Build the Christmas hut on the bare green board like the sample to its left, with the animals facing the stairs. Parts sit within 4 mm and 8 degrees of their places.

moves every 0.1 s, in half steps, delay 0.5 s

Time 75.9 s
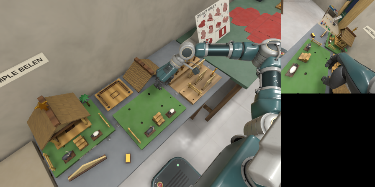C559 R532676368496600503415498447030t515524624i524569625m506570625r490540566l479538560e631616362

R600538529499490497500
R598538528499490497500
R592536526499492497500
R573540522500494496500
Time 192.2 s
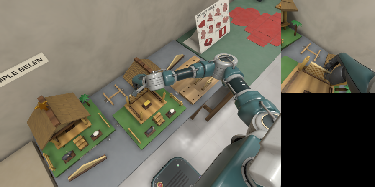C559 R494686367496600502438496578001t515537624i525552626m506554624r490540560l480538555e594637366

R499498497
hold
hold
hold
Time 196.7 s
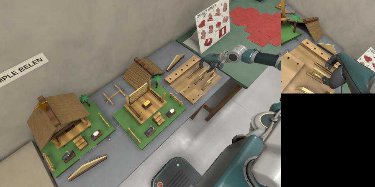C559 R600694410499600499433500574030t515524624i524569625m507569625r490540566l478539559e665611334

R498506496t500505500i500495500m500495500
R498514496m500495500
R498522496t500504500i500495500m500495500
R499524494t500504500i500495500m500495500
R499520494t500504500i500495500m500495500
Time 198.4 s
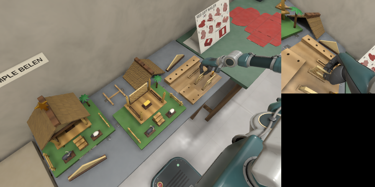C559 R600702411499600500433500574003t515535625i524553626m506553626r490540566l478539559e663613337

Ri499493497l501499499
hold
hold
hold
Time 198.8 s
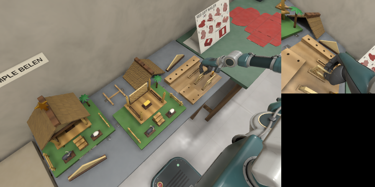C559 R600702411499600500433500574001t515537624i523553625m506553625r490540562l479539556e663613337

hold
hold
hold
hold
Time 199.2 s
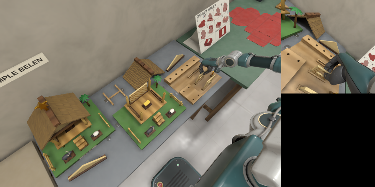C559 R600702411499600500433500574001t515537624i524553625m506553625r490540561l480539554e663613337

hold
R499488494
R499480494
R499472497
R498466496
R491454492500496500500
R482442487500492500500
R462440474501484503500
R441444463502476504500
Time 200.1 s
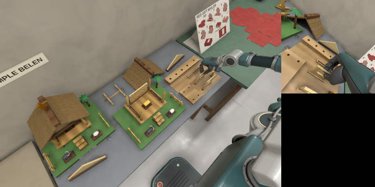C559 R600700410500600500433500574001t515537624i524553625m506553625r490540561l480539554e663613336

R424446453504470505500
R418446449504466505500
R415446447504464505500
R415444447504464505500
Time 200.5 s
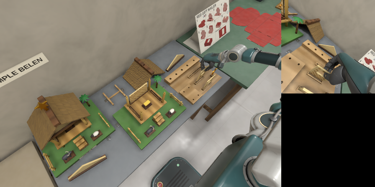C559 R598690409499600500430500572001t515537624i524553625m506553625r490540561l480539554e665611334

R415446447504466505500
R417446448504466505500
R415446447504466505500
R415444447503464507500
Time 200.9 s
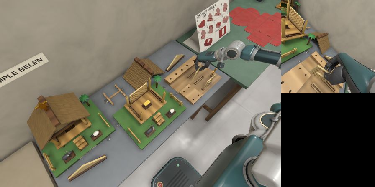C559 R583679400496600502416495554001t515537624i524553625m506553625r490540561l480539554e665610333

R417444448503464507500
R417446448504466505500
R415448447504466505500
R413454446503464507500e445514551
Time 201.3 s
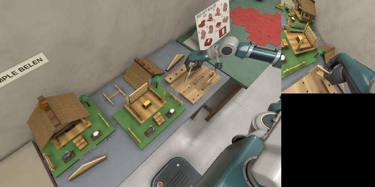C559 R565668389492600504405491531001t515537624i524553625m506553625r490540561l480539554e663612337

R412468445503462507500e441510550
R412484445501462506500
R412506445500464507500
R412522445500464507500
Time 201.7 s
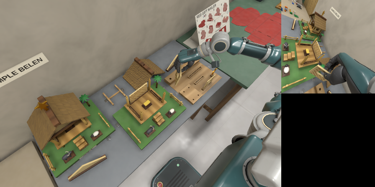C559 R548656378487599504401487506001t515537624i524553625m506553625r490540561l480539554e655616345

R415540447500464507500
R416550450499464506500
R417556451499466506500
R418554449499466506500e416536521
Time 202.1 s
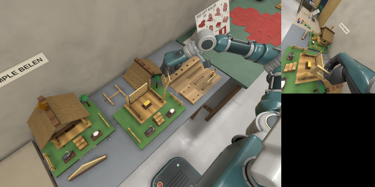C559 R530651367482598501404483479001t515537624i524553625m506553625r490540561l480539554e642619356

R420554450499466506500
R425552454499470506500
R443556462500476504500
R464554475500484504500
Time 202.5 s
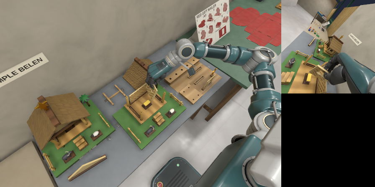C559 R512660356478597495413478455001t515537624i524553625m506553625r490540561l480539554e625626364

R484544488
R496530495
R502514497
hold
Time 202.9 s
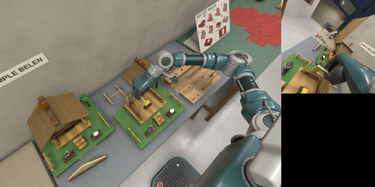C559 R495671346476596489426474437001t515537624i524553625m506553625r490540561l480539554e606634367

R499500497
hold
hold
hold
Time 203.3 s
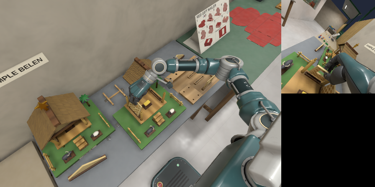C559 R492680344475596487430473434001t515537624i524553625m506553625r490540561l480539554e601640366

R499500497502500501500
R499504497502500504500
R500508496
R504508498
R506508499
R507506500
R507504497
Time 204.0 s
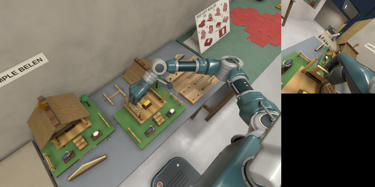C559 R492680344475596488430473434001t515537624i524553625m506553625r490540561l480539554e601640366

R506502494498500499500
R501502494498500496500
R496502500495500492500e486494503
R490502501495500490500
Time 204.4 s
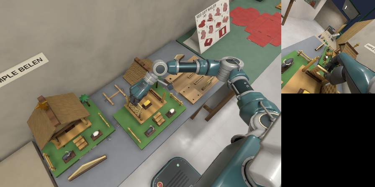C559 R493682344473596488430473434001t515537624i524553625m506553625r490540561l480539554e602641365

R488500497500500488500
R486500492504500486500
R487500490507500488500
R487502490509500489500
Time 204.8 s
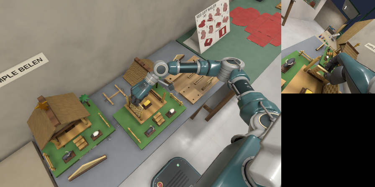C559 R494683344474596487430473434001t515537624i524553625m506553625r490540561l480539554e603642365

R490502489509500489500
R489500488511500490500
R490502489511500490500
R490502489509500489500
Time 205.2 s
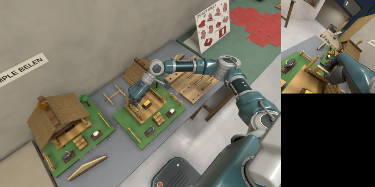C559 R492683344483598487428478434001t515537624i524553625m506553625r490540561l480539554e597639366

R490504489509500489500
R492502490507500493500
R495500492
hold
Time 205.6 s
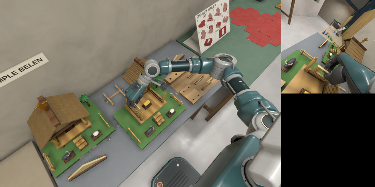C559 R490684343490599493427488433001t515537624i524553625m506553625r490540561l480539554e592637367

hold
hold
hold
R499502497
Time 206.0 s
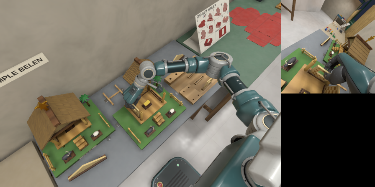C559 R488685341497600499426497432001t515537624i524553625m506553625r490540561l480539554e587635367

R500502496
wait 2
Rt501512496i499494498m500494497l500499500
Rt500505499i500498499m500498499l500499500
Rt500499500i500501500m500501500l500501500
Rt500499500l500501500
Rt500498500i500502500m500502500
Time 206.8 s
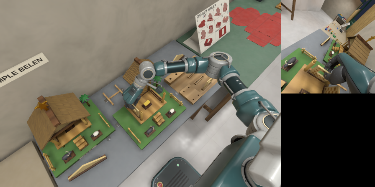C559 R488685341497600499426497432002t515536624i524554625m506553626r490540561l479538554e587635367

R499496497t500498500i500503500m500502500
R500480496t500495500i500506500m500506500r500500501
R500462496t500490500i500512500m500512500r500500502l500500502e500478504
R502446497i500512500m500512500l500500503
R506440501500502500500r500500502
R524454508500510500500r500500502l500501503
R546474517500518500500r500500502l500500502
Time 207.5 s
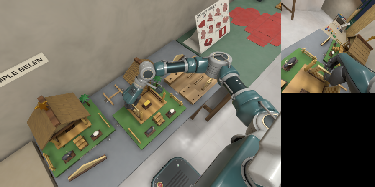C559 R488685341497600499426498432007t514534624i524556625m506556626r490540561l479539554e587635367

R571488530500526500500r500500502
R592492538500532500500r500500502l500500501e606484495
R601494542501536498500e616480487
R602494540501538498500e620480478
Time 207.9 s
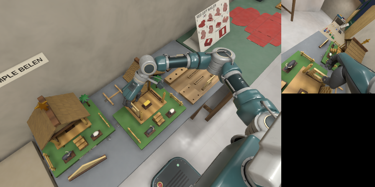C559 R489674341497600499426497433029t514525624i524569625m506568625r490540563l479539557e587630368

R600496541500538500500
R598498542498536499500
R598498542498536499500
R600500541499536497500
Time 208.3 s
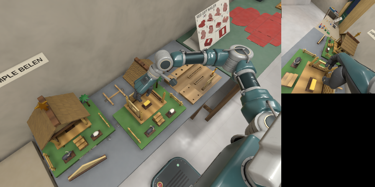C559 R505672349497600500414498449030t514524624i524569625m506569626r490540566l478539559e604627368

R601504542501538498500
R601508542501536498500
R600516541501536498500
R597522541498536499500
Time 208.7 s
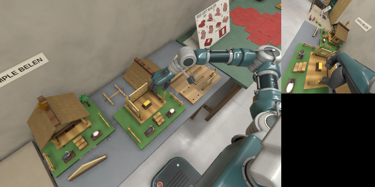C559 R526671359498600500403498474030t514524624i524569625m506569626r490540566l478539559e629623362

R597528541498536499500
R597528541500536500500
R598526540501536498500
R598526540501536498500e539482444
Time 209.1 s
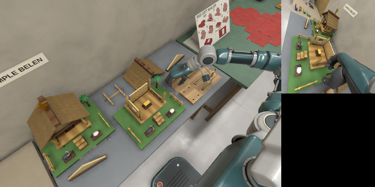C559 R547672368498600501400498501030t514524624i524569625m506569626r490540566l478539559e649619351

R598526540501536498500e531486451
R597526541500536500500e525486456
R597526541498536499500e523484460
R597526541498536499500
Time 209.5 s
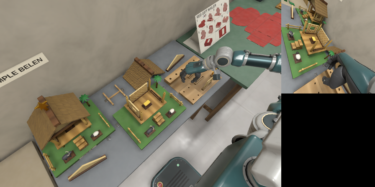C559 R567678378498600500404498527030t514524624i524569625m506569626r490540566l478539559e662614338

R593524539501534498500
R586524537501532498500
R567530528501524498500
R545536519500516500500
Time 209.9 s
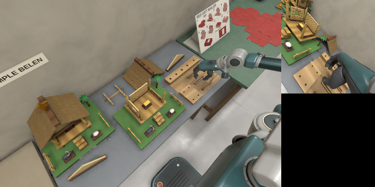C559 R588684387499600500414499551030t514524624i524569625m506569626r490540566l478539559e669610327

R524534508500510500500
R506528501
hold
R497504498
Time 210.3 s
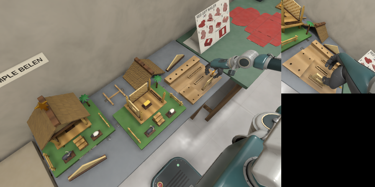C559 R607689396500600500429500570030t514524624i524569625m506569626r490540566l478539559e672607322

hold
R498500496
Rt501503500i500498500m501497500
R498506496t501505500i500496500m501495500
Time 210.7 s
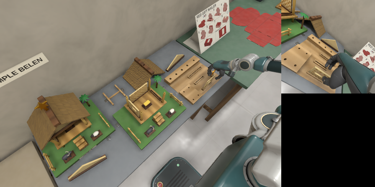C559 R611696398499600499433500574030t514524624i524569625m506569626r490540566l478539559e671607323

R498514499i500496500m500495500
R498524499t500504500i500495500m500494500
R498526499t500504500i500495500m500494500
R497520498t500504500i500495500m500494500
R497512498t500504500i500495500m500494500
Rt500504500i500495500m500494500
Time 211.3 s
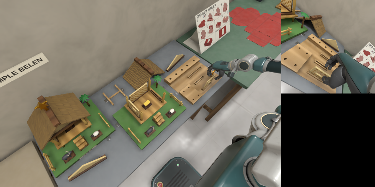C559 R611697398499600500433500574025t515527624i524568625m507566626r490540566l478539559e671607323

Rt500504500i500495500m500494500
Rt500504500i499495500m500495499
Rt499500500i499495500m500499499
R498500496i500495500
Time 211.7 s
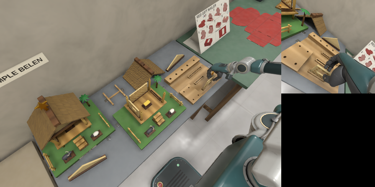C559 R611702398499600499433500574014t515532624i524562625m506559626r490540566l478539559e670608326

Rt500507498i500498499m499495498r500500499
Rt501514496i499497498m499493497r500500497l501500497
Rt502518494i498495497m499491496
Rr500500497
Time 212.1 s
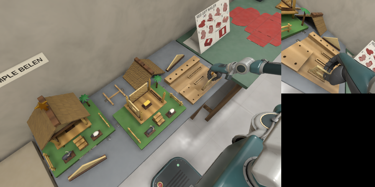C559 R611702399499600500433500574005t515535625i524556625m507553626r490540566l478539559e670609326

Ri498494497r500500497l501500497
Rm499491496
Rr500500497
R497498498i499494498r500500497l500500498
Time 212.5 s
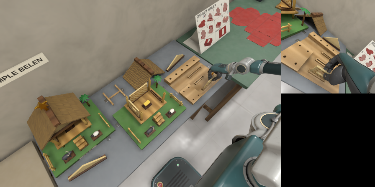C559 R611702398499600500433500574002t515535624i524553625m506552625r490540565l479539559e670609326

R497496498
hold
Rm500490495r499501498l500501499
hold
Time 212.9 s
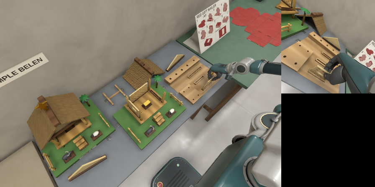C559 R611702398499600500433500574001t515537624i523553625m506552626r491540561l479539555e670609326

hold
Rm500492496l501499501
hold
hold
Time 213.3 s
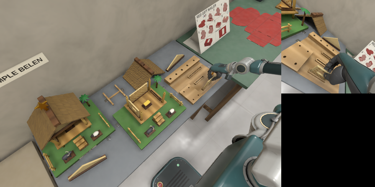C559 R611702399499600500433500574001t515536624i523553625m505552626r491540558l479540553e670609326

Rl501499501
hold
Rm499494497l501499501
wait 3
R498490496
R498482496
R497472498
R495466497500498500500
R489456495500496500500e507500485
R481448493502490501500e508502484
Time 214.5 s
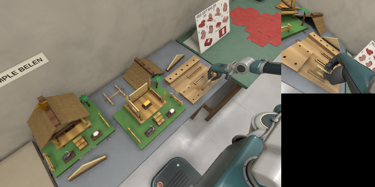C559 R611702399499600500433500574001t515537624i523553625m507553626r490540557l479538554e670609326

R462452486503480502500e505508492
R443462481503472502500e500512504
R431472478504466505500
R427476478504462505500
